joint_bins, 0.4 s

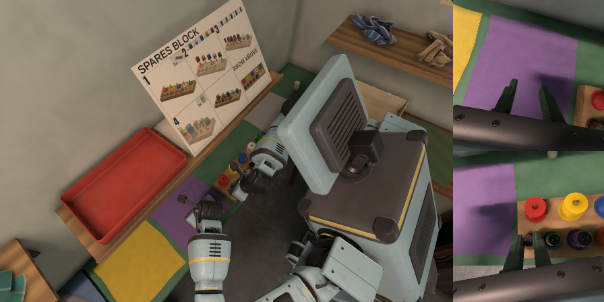R joints 130 -9 -91 93 -118 93 98, 483 146 67, 54 4 -84, 8 -100 1, 17. L joints 140 68 -100 122 73 -71 -126, 547 306 83, 50 -5 -86, -8 -100 1, 38. Torso joints 268. Base. Camera 235 456 969, 35 -41 -84, -82 -57 -6

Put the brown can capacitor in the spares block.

125 128 125 128 125 126 130 18 128 128 128 128 128 128 128 88 128 128 128 128
